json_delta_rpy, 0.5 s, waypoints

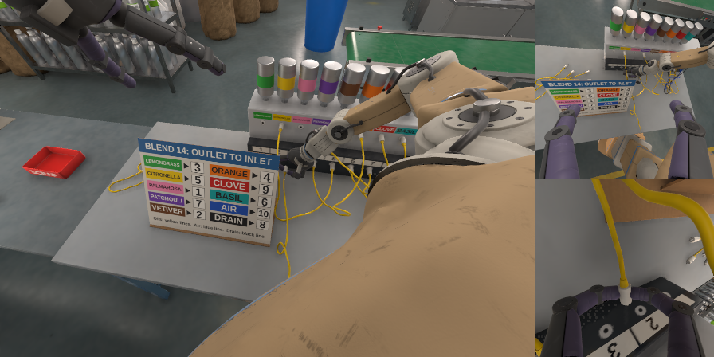R 396 -472 64, 48 14 -87, 78 40 49, 9, tips 0 -13 129, 0 13 129. L 366 -166 554, 11 -57 -82, -82 -51 25, 126, tips 0 75 146, 0 -74 147. Base. Head -45 52. Camera 68 -57 699, 43 -43 -79, -71 -71 0

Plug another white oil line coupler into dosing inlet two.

{"right": {"position": {"x": 44.9, "y": -7.7, "z": -14.1}, "rotation": {"roll": -0.5, "pitch": -0.2, "yaw": -0.8}, "grip": 0.00, "thumb": {"thumb_x": 0.0, "thumb_y": 17.0, "thumb_z": -11.0}, "index": {"index_x": 0.0, "index_y": -26.0, "index_z": -18.0}}, "left": {"position": {"x": -0.8, "y": -0.4, "z": 0.3}, "rotation": {"roll": 0.0, "pitch": 0.1, "yaw": 0.0}}, "base": {"forward": 0.2, "left": 0.1, "turn_left": 0.0}}
